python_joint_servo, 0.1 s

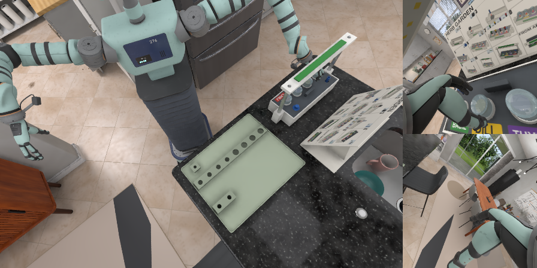R joints 79 110 -61 111 -111 81 -167, 415 -438 1315, 1 0 -100, 98 -18 1, 81, tips 13 -10 103, 18 89 104, 3 90 105. L joints 61 111 -109 90 58 -24 102, 293 719 1042, 9 1 -100, -50 -86 -5, 58, tips 12 -4 105, 20 -74 105, 5 -74 105. Torso joints 395. Base. Camera 840 128 1904, -44 -1 -90, 25 96 -13
right.servo_j([1.375, 1.920, -1.062, 1.941, -1.936, 1.413, -2.917])
right.gripper.move(0.081)
right.move_thumb(0.013, -0.010, 0.103)
right.move_index(0.018, 0.089, 0.104)
right.move_middle(0.003, 0.090, 0.105)
left.servo_j([1.057, 1.939, -1.910, 1.566, 1.011, -0.426, 1.775])
left.gripper.move(0.058)
left.move_thumb(0.012, -0.004, 0.105)
left.move_index(0.020, -0.074, 0.105)
left.move_middle(0.005, -0.074, 0.105)
torso.move(0.395)
base.move(0.000, 0.000, 0.000)

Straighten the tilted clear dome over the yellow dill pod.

left.servo_j([1.068, 1.995, -1.892, 1.628, 1.027, -0.459, 1.755])
left.move_index(0.020, -0.075, 0.105)
left.move_middle(0.005, -0.075, 0.105)
